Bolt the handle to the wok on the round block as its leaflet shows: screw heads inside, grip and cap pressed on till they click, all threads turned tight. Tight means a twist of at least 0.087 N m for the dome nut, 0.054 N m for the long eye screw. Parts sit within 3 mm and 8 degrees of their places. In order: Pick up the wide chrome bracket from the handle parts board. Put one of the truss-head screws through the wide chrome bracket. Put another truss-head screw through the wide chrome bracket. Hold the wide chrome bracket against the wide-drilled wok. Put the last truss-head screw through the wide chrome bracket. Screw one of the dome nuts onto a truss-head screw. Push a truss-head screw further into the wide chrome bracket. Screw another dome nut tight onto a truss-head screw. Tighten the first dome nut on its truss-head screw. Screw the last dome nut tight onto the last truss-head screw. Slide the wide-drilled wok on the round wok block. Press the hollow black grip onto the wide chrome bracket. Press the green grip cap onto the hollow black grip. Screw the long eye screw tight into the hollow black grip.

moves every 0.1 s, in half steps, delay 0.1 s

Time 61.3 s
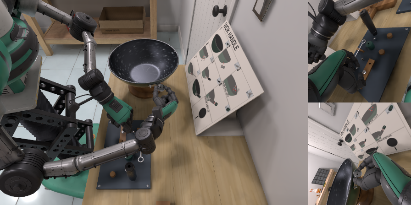C552 R506625364473500596593525526011t516529624i516564626m507545563r490543556l478542551e414625289 L468654338501600500418501557008t518469606i518436608m506456574r490460566l478461559e424604435

L504530498
L502522499
L500516500
L498510501
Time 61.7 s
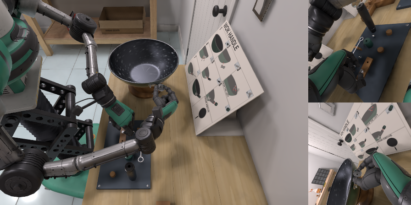C552 R506625364473500596593525526011t517529625i515564625m507545563r490543556l478542551e414625289 L469660338499600499418500557008t518469606i518436608m506456574r490460566l478461559e423605435

L500506500
L500504500
hold
L500500500
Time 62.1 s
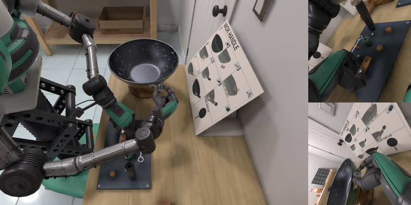C552 R506625364473500596593525526011t517529625i515564625m507545563r490543556l478542551e414625289 L469662338499600499418500557008t518469606i518436608m506456574r490460566l478461559e423606435

L500500500
hold
Lt500497500i500503500
Rt503537484 Lt500495500i500505500
hold
Li501505500
